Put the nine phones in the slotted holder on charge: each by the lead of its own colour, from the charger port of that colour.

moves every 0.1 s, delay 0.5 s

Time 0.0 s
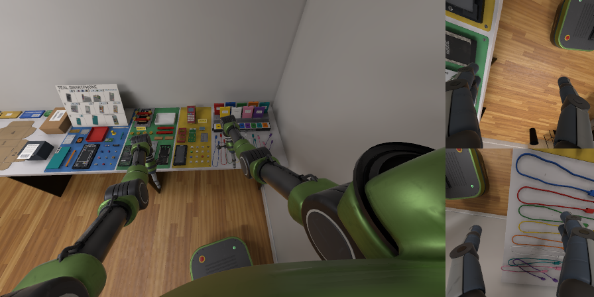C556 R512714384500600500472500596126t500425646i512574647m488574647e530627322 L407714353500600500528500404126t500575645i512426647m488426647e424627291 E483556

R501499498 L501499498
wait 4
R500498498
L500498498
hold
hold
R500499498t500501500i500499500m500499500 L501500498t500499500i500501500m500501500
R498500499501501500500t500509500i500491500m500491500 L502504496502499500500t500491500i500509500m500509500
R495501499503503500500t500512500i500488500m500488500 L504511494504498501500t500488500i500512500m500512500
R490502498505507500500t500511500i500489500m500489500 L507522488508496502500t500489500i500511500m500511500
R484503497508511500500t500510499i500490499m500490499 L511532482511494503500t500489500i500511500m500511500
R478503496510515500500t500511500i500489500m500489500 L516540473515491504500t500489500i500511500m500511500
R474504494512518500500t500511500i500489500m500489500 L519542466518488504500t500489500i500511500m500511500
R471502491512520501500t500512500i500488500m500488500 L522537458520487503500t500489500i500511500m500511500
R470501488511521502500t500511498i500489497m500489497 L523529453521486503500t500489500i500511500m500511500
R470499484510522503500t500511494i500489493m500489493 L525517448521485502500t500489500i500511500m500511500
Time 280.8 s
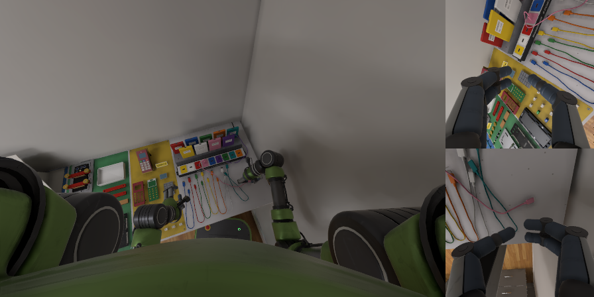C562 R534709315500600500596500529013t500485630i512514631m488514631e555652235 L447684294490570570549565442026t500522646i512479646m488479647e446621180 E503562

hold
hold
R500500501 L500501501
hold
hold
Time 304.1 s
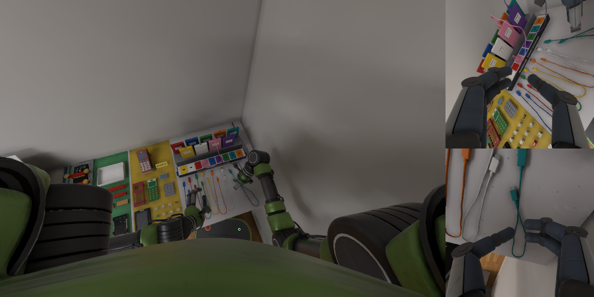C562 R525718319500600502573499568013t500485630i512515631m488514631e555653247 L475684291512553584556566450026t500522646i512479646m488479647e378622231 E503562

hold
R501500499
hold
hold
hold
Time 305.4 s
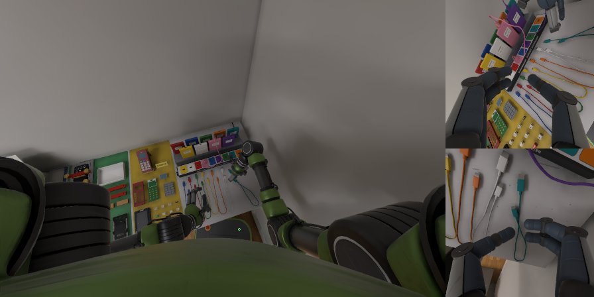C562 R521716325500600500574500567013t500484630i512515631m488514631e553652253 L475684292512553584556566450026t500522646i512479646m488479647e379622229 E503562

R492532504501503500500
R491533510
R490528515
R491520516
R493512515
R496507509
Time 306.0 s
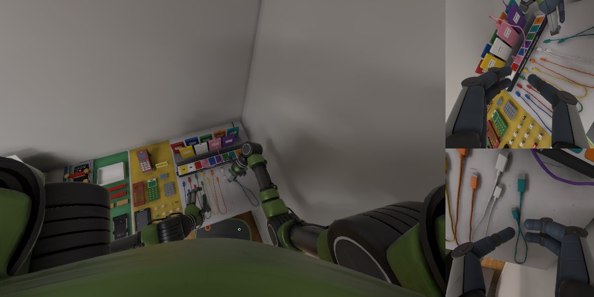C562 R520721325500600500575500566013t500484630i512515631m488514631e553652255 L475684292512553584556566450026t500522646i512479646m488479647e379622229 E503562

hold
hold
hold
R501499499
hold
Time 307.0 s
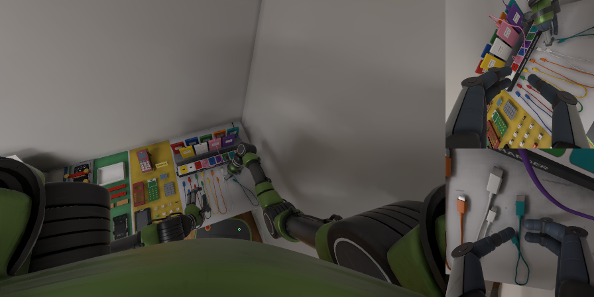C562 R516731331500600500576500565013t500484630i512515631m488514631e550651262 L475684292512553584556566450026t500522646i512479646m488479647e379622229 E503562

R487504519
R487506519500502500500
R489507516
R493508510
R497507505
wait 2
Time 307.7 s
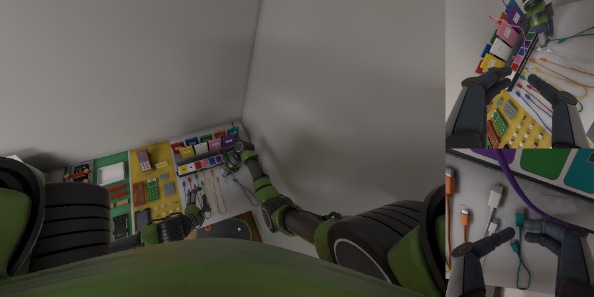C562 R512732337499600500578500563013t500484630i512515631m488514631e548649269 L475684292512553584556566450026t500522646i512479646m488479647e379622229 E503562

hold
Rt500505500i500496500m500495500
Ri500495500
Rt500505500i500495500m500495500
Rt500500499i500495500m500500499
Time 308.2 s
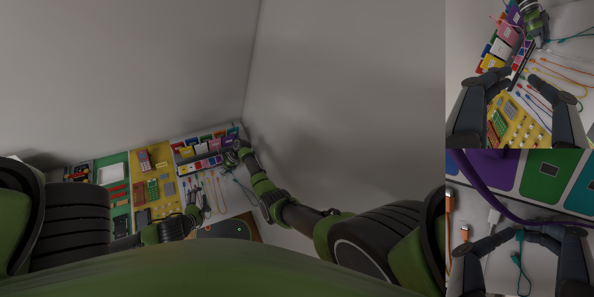C562 R510735340499600500578500562013t500484630i512515631m488514631e547648273 L475684292512553584556566450026t500522646i512479646m488479647e379622229 E503562

Rt500503498i500498498m500497498
Rt500505497i500496498m500496498
L502499500
R500499499i500498499 L505500504499499500500
R501496499 L510500510
R501490497 L520501520498497499500
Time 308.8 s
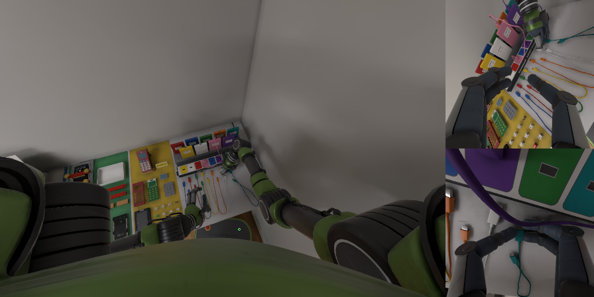C562 R510734340499600500578500562007t500487630i512511632m488512631e547648273 L475684292512553584556566450026t500522646i512479646m488479647e379622229 E503562

R502483495 L529502527497496499500
R502476491499501500500 L538507523497496499500
R502473488497503500500 L543512513498496499500
R499473485493506499500 L545519497
R496476483489510498500 L543524486
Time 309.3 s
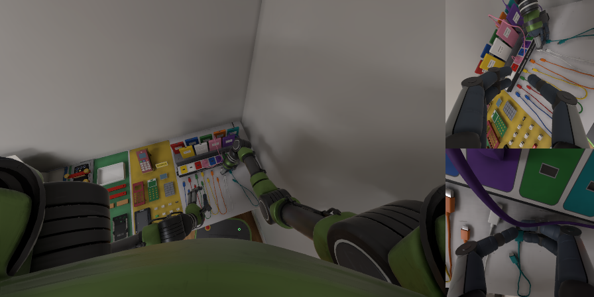C562 R510734340499600500578500562004t500489629i512508630m488512631e547648273 L477684294512554583557565450026t500522646i512479646m488479647e384625223 E503562

R493479481485513497500 L535525486
R492481480482515496500 L526523493499500500500
R491482479481516496500 L516518500
R491483478480516497500 L508512504
R491484478480517497500 L504507504
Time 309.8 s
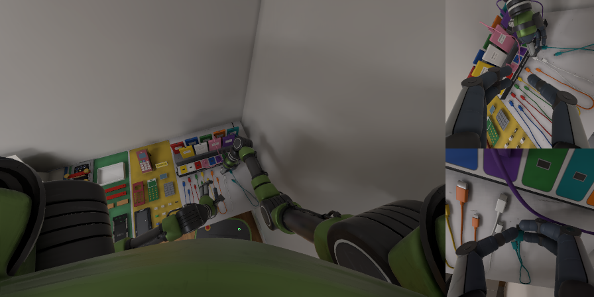C562 R510725336500600497581502559003t500489629i512508630m488512632e548649268 L491689300508556582560563451026t500522646i512479646m488479647e397638233 E503562

R491484479480517497500
R490484479480517496500
R490484480480517496500
R490484479480517496500
R491484479480517496500
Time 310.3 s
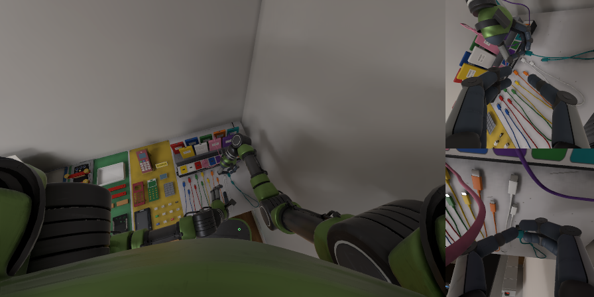C562 R507718328501596473591510541003t500490629i512508629m488512632e547649269 L499696298508557582560563451026t500522646i512479646m488479647e402642237 E503562

R492485479481516497500
R492486480482515497500
R494488483485513498500
R495491487488510498500
hold
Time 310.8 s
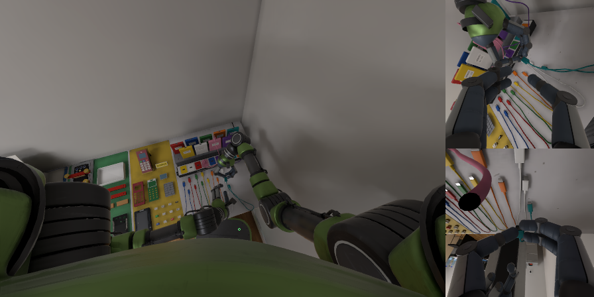C562 R503712320497586449598513516003t500490629i512508629m488512632e547649270 L499697299508557582560563450026t500522646i512479646m488479647e403642237 E503562

hold
hold
R500499498
hold
hold
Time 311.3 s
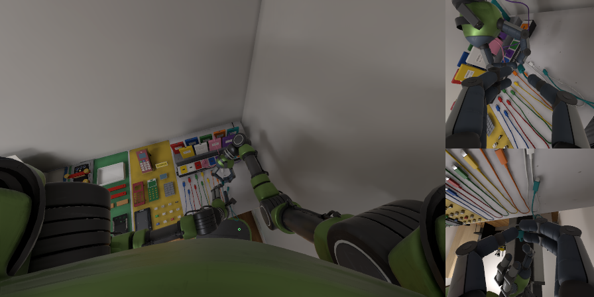C562 R500707313489574433599510495003t500490629i512508629m488512632e548649269 L499697299508557582560563450026t500522646i512479646m488479647e403642237 E503562

hold
hold
hold
hold
hold
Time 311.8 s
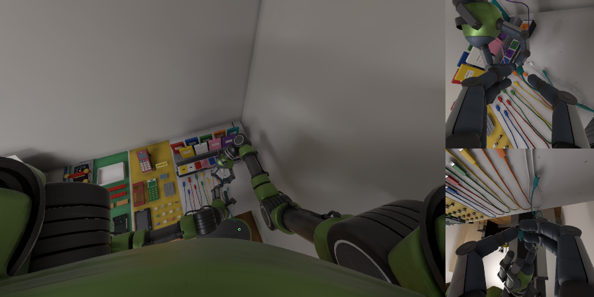C562 R499707312488572432599510494003t500490629i512508629m488512632e548649268 L499697299508557582560563450026t500522646i512479646m488479647e403642237 E503562

hold
hold
hold
hold
hold
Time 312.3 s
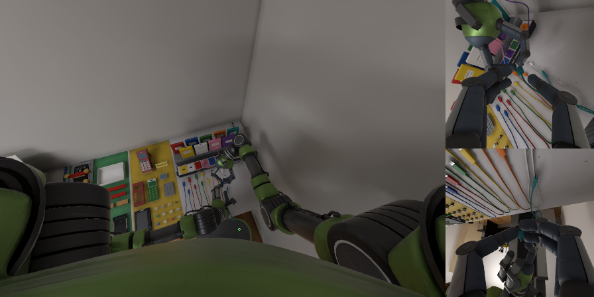C562 R499707312488572432599510494003t500490629i512508629m488512632e548649268 L499697299508557582560563450026t500522646i512479646m488479647e403642237 E503562

hold
L500502500504500501500
L499505502508501502500
L499509504514501503500
L498512506518502504500
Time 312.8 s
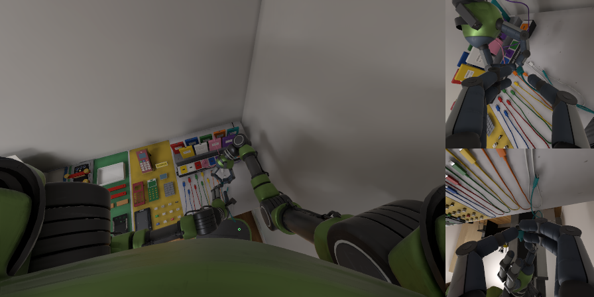C562 R499707312488572432599510494003t500490629i512508629m488512632e548649268 L499697299508557582560563450026t500522646i512479646m488479647e403642237 E503562

L498515507520502505500
L498515508520503505500
L499514509516502504500
L499512509510502502500
L499510509505501501500
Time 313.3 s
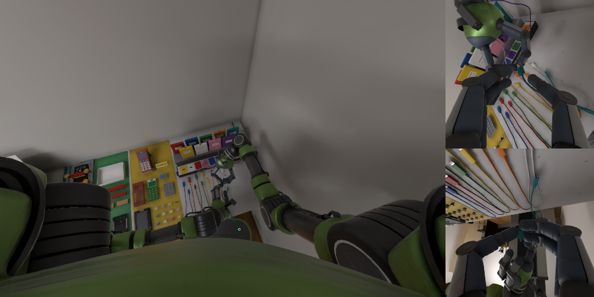C562 R499707312488572432599510494003t500490629i512508629m488512632e548649269 L499699300507550586558568456026t500522646i512479646m488479647e402642240 E503562

L499507507
L500505505
hold
hold
Lt500496500i500504500m500505500
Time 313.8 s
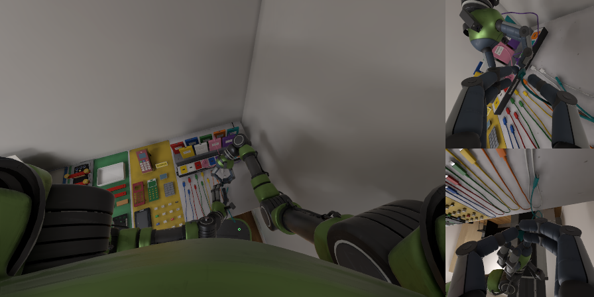C562 R499707312488572432599510494003t500490629i512508629m488512632e548649268 L498704304508530595554579470026t500522646i512479646m488479647e404643243 E503562

Lt500495500i500505500
Lt500495500m500506500
Lt500495500i500505500m500506500
Lt500495500i500505500m500506500
Lt500495500i500505500m500506500
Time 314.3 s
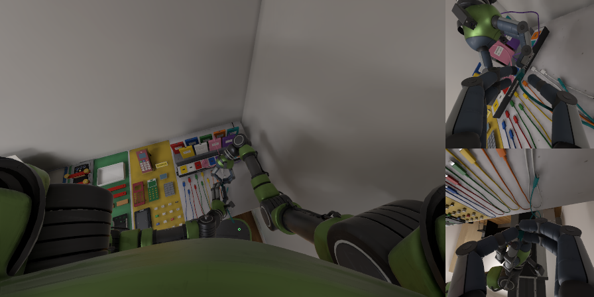C562 R499707312488572432599510494003t500490629i512508629m488512632e548649268 L498705306508529595553579471026t500522646i512479646m488479647e405644242 E503562

Lt500495500i500505500m500506500
Lt500495500i500505500m500506500
Lt500495500i500505500m500506500
Lt500499500i500505500m500506500
Li500501500m500506500
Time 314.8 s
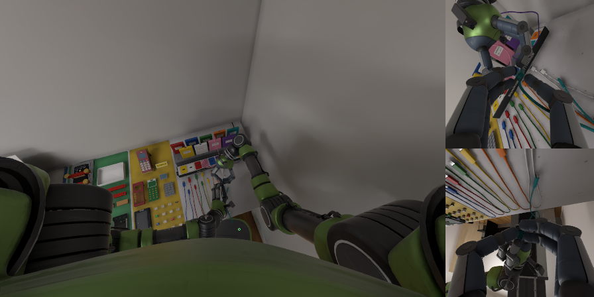C562 R499707312488572432599510494003t500490629i512508629m488512632e548649268 L498705306508530595553579471010t500514646i512486647m488487647e405644242 E503562

Lt500491496i500506497m500506497
Lt500476487i500518491m500516491
Lt500465477i500528484m500524484
Rm500496498 Lt500464473i500531481m500525482
Rt500501500m500499500 Lm500523484
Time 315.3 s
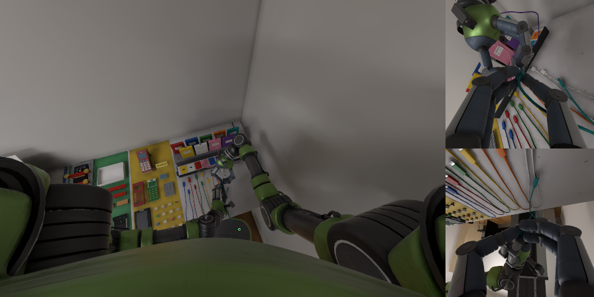C562 R499706312488572432599510494003t500490629i512508629m488512632e548649268 L498705306508530595553579471000t500510646i512491647m488496647e405644242 E503562

Rt500499500i500501500m500501500 Lt500467475
Rt500498500i500503500m500503500 Lt500468476m500519487
R501500499t500496500i500504500m500504500
Rt500495500i500505500m500505500
Rt500494500i500506500m500504499
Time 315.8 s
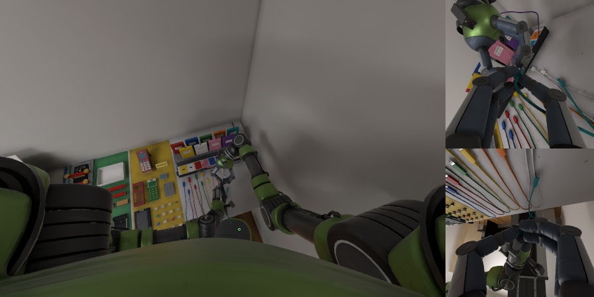C562 R499706312488572432599510494003t500490629i512508629m488512632e548649268 L498705306508530595553579471000t500505643i512491647m488504643e405644242 E503562

Ri500505501m500502499
Ri500504501
hold
R500499500
R501498503
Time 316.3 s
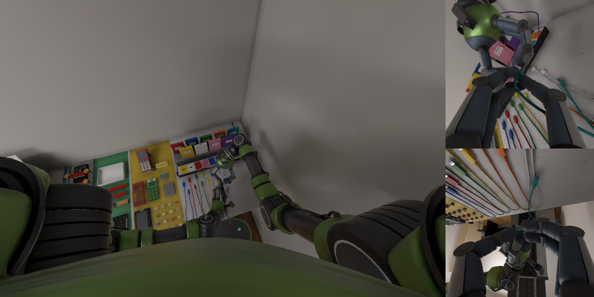C562 R499707312488572432599510494012t500485629i512512629m488516632e548649268 L498705306508530595553579471000t500504643i512491647m488505642e405644242 E503562

R502497507
R502498507
hold
hold
R501499500
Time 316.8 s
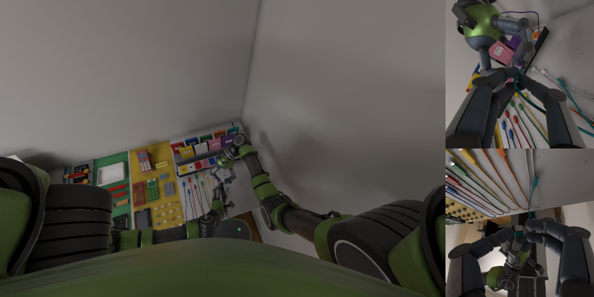C562 R499706313488572432599510494018t500482629i512516630m488517631e548649269 L498705306508530595553579471000t500504643i512491647m488505642e405644242 E503562

hold
hold
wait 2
R500499499
hold
hold
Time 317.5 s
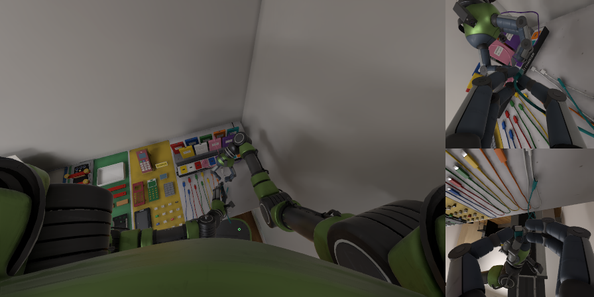C562 R500706315488572432599510494018t500482629i512517630m488517631e547648271 L498705306508530595553579471000t500504643i512491647m488505642e405644242 E503562

R501498502m500499499
R504497505500501500500t500503499i500498499m500497499
R511496504500502500500t500501500i500499500m500499500
R519496497500505500500t500502499i500498499m500498499
R529497481500508500500t500501501i500499501m500499501
R537498466500510500500t500501500i500499500m500499500
R541499456501510500500t500503499i500498499m500498499
R541500455503508500500t500501500i500499500m500499500
R537503463508503499500t500500501 L500499498
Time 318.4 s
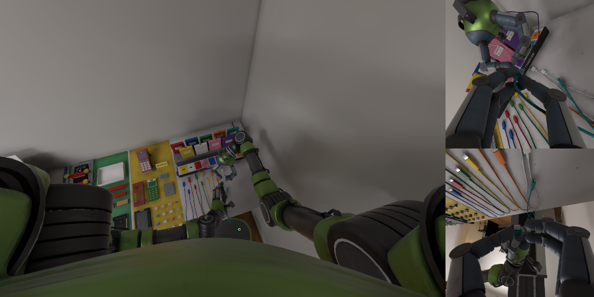C562 R502705316487572432599510492015t500483629i512515630m488516630e548649270 L498705306508530595553579471000t500504643i512491647m488505642e405644242 E503562

R532506473513497499500
R527509484517492498500
R524510489520488498500 L500500501
R523511493521486498500 L502499504498498500500
R523511493522486498500 L504498509495497499500
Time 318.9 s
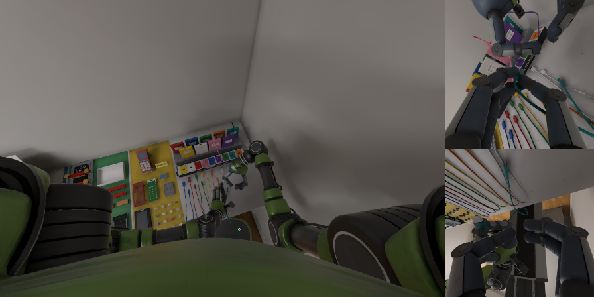C562 R516705303479574436598511481012t500485629i512514630m488514630e554653250 L498705306508529595553579471000t500504643i512491647m488505642e405644242 E503562

R523511494523486498500 L508495518489493498500
R523512493523486498500 L511494526484491497500
R523512493523486497500 L514492533481489496500
R523512493522486497500 L516491537479488496500
R522511494522486497500 L516491540478488496500
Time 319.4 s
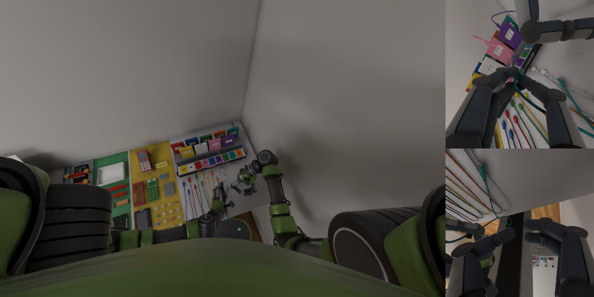C562 R526709298488589455599511497013t500484630i512514630m488514630e556653237 L498705307507531595554579470000t500504643i512491647m488505642e406644241 E503562

R521511495521487498500 L516491541477488495500
R518509495517489498500 L516491541477488495500
R513507496513491499500 L516491541477487495500
R508504498508495499500 L516491541477487496500
L515491541477487496500
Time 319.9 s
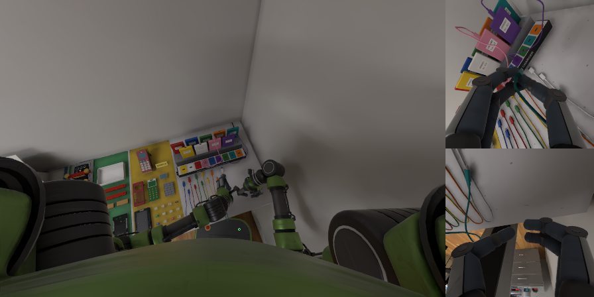C562 R535714297497598482598506518013t500484630i512514630m488514630e555651224 L502703319496553585562568461000t500504643i512491647m488505642e420648236 E503562

L515491541477487496500
L514492541477487496500
L514493541477487496500
L512497541477488495500
L509507541477490495500
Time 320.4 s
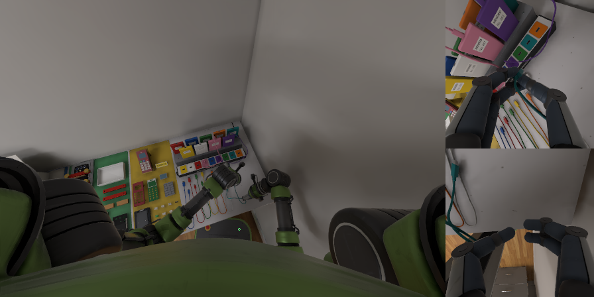C562 R540717296500600499596500529013t500484630i512514630m488514630e554649216 L508701334487576563573551454000t500504643i512491647m488505642e441653247 E503562

L505518539478493495500
L501527532482496495500
L499532524487498496500
L498528514
L498521507
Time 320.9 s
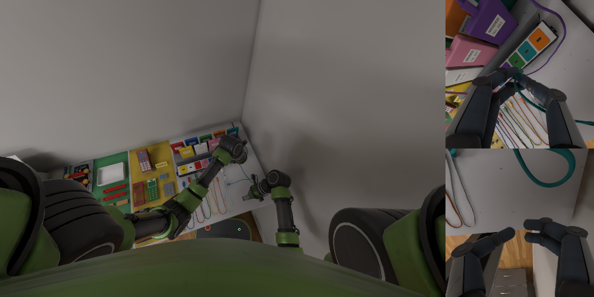C562 R540717296500600500596500529013t500484630i512514630m488514630e553649216 L514700349484592534583532454000t500504643i512491647m488505642e458650269 E503562

L498512502
L499506499
hold
hold
hold
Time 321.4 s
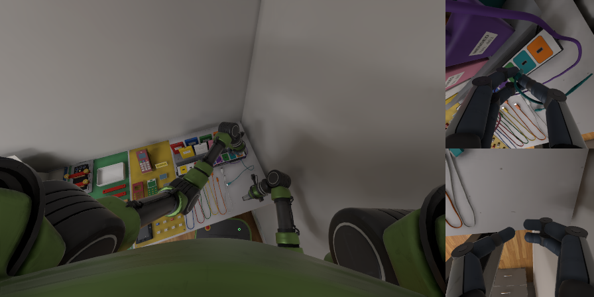C562 R540717295500600500596500529013t500484630i512514630m488514630e554648215 L514711358487598517586520452000t500504643i512491647m488505642e463645282 E503562

hold
hold
hold
hold
R499500499 L499499499
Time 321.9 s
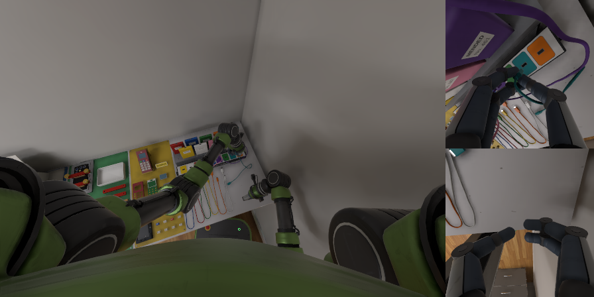C562 R540717296500600500596500529013t500484630i512514630m488514630e553648215 L514713359487598517586520452000t500504643i512491647m488505642e464645283 E503562

hold
hold
hold
hold
hold
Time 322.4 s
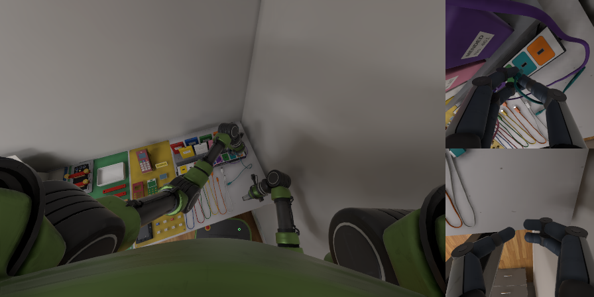C562 R540717296500600500596500529013t500484630i512514630m488514630e554648216 L514713359487598517586520452000t500504643i512491647m488505642e463645283 E503562

hold
hold
hold
hold
hold
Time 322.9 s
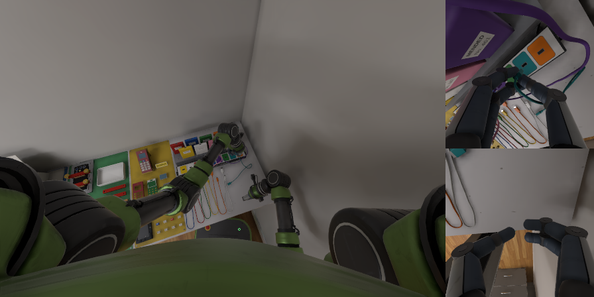C562 R540717296500600500596500529013t500484630i512514630m488514630e554648215 L514712359487598517586520452000t500504643i512491647m488505642e463645283 E503562

hold
hold
hold
hold
hold
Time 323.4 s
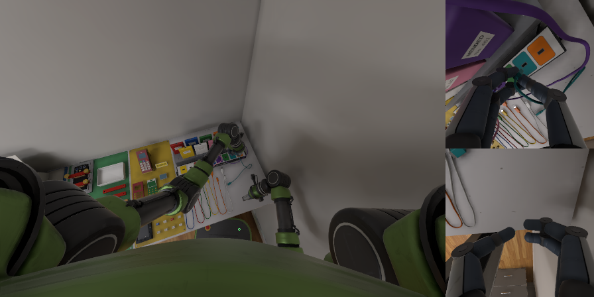C562 R540717296500600500596500529013t500484630i512514630m488514630e554648216 L514713359487598517586520452000t500504643i512491647m488505642e463645283 E503562

hold
hold
L502504500
L503509502499501499500
L504513502
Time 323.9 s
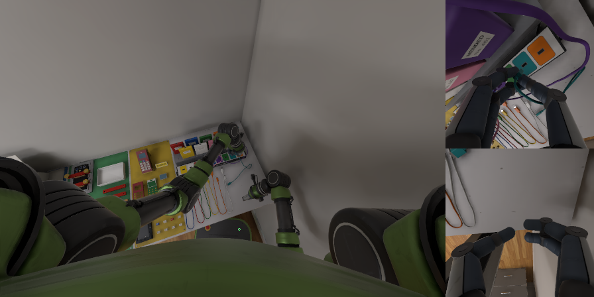C562 R540717296500600500596500529013t500484630i512514630m488514630e554648215 L514712359487598517586520452000t500504643i512491647m488505642e463645283 E503562

L502513502
L501512500500500500500
L500510499
L500508499
L500506499
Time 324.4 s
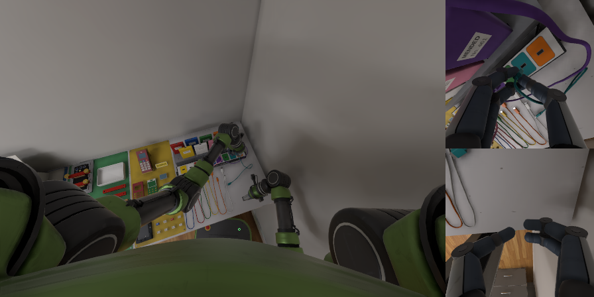C562 R540717296500600500596500529013t500484630i512514630m488514630e554648216 L515715359487598516585519452000t500504643i512491647m488505642e464644284 E503562

L499506499
L499507499
L499510499
L499513499t500470479i500530483m500517489
L498515499i500531482m500517488
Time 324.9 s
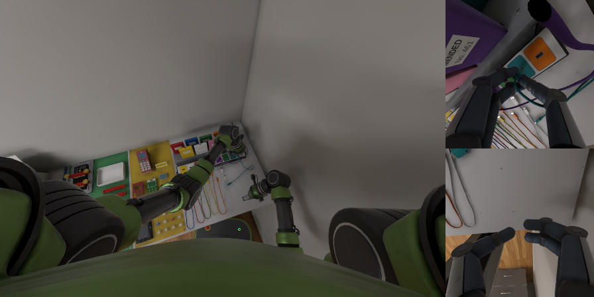C562 R540717296500600500596500529013t500484630i512514630m488514630e554648215 L515719359487598516585519452000t500504643i512491647m488505642e465643286 E503562

L498517499t500469477i500532481m500518487
R499500500 L497516499i500533481
Lt500470478i500533481
L496512500
hold
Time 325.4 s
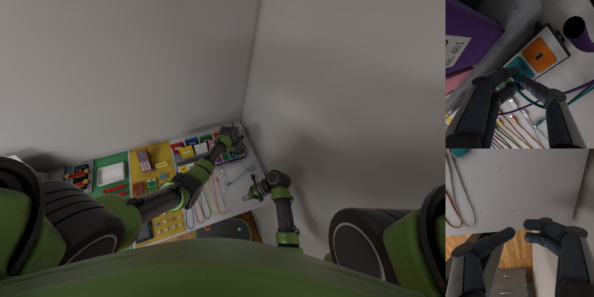C562 R540717296500600500596500529013t500484630i512514630m488514630e554649216 L516722360488598517585519452000t500504642i512490647m488505642e465643287 E503562

hold
hold
hold
hold
hold
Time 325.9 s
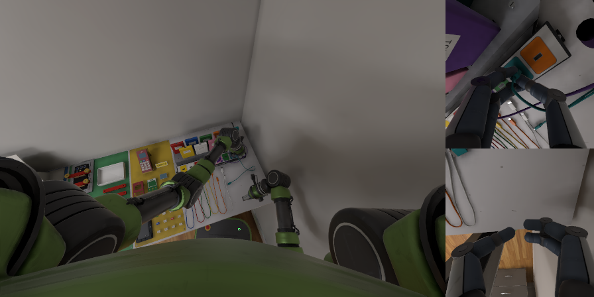C562 R540717296500600500596500529013t500484630i512514630m488514630e554649217 L516723361488598517585519451000t500501641i512488647m488507641e466643288 E503562

hold
L496506500
L497503500
L497500500
L498498500
